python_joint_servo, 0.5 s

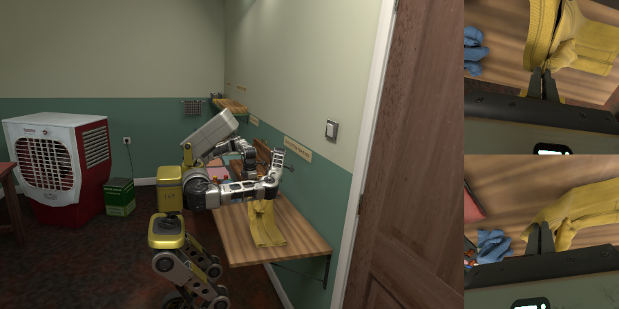R joints 91 -1 -75 65 -87 102 67, 460 67 933, -10 9 -99, 1 -100 -9, 2. L joints 101 27 -84 118 -80 100 -88, 344 69 938, 8 7 -99, 2 -100 -7, 5. Torso joints 304. Base. Camera -30 -1246 1570, 19 93 -31, 98 -19 3
right.servo_j([1.596, -0.015, -1.306, 1.138, -1.527, 1.777, 1.162])
right.gripper.move(0.002)
left.servo_j([1.771, 0.477, -1.460, 2.057, -1.392, 1.738, -1.537])
left.gripper.move(0.005)
torso.move(0.304)
base.move(0.000, 0.000, 0.000)

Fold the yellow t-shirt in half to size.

right.servo_j([1.573, 0.140, -1.256, 1.305, -1.500, 1.759, 1.164])
right.gripper.move(0.000)
left.servo_j([1.847, 0.328, -1.518, 1.960, -1.350, 1.724, -1.495])
left.gripper.move(0.006)
